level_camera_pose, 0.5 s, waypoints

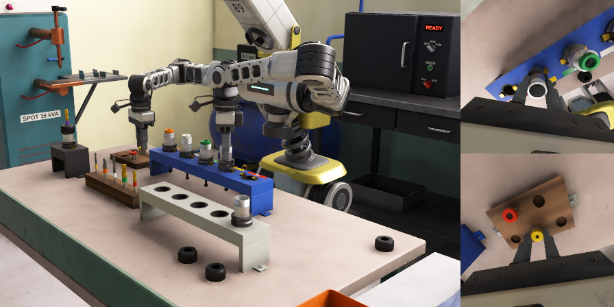R -299 508 1850, 0 100 0, -53 0 85, 24. L -11 427 1473, 0 100 0, 5 0 100, 31. Base. Camera 561, 0 28 96, 100 0 0
R425627713500600500447500585024 L497607618500600500505500600031 B500500500

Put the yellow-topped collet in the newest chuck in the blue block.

R425627713500600500447500585000 L497609618500600500505500600021
